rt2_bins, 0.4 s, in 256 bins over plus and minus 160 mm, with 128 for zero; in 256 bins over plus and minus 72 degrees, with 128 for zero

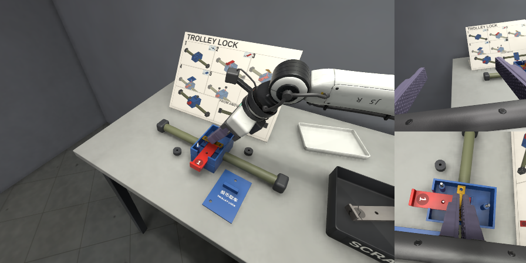R 520 -70 883, 33 43 -84, 80 -60 0, 5. L 426 414 1057, 81 -58 -7, -58 -81 3, 128. Base. Camera 153 -4 1252, 73 -3 -68, -5 -100 0

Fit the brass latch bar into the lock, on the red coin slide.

0 127 128 119 128 128 128 255 128 128 128 128 128 128 0 128 128 128
